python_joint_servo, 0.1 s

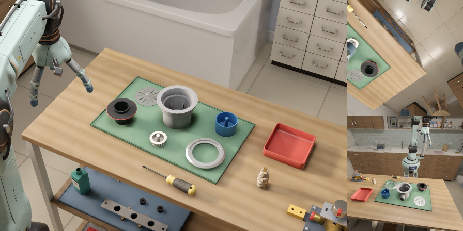R joints 1 -10 90 0 91 -91, 346 -4 411, 0 0 -100, 0 100 0, 142, tips 0 -82 147, 71 41 147, -71 41 147. Torso joints 252. Base. Camera -556 -446 1277, 69 11 -71, 15 -99 0
arm.servo_j([0.012, -0.172, 1.574, 0.002, 1.583, -1.583])
arm.gripper.move(0.142)
arm.move_thumb(0.000, -0.082, 0.147)
arm.move_index(0.071, 0.041, 0.147)
arm.move_middle(-0.071, 0.041, 0.147)
torso.move(0.252)
base.move(0.000, 0.000, 0.000)

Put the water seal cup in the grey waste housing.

arm.servo_j([0.014, -0.172, 1.574, 0.002, 1.583, -1.585])
base.move(0.001, -0.001, 0.000)
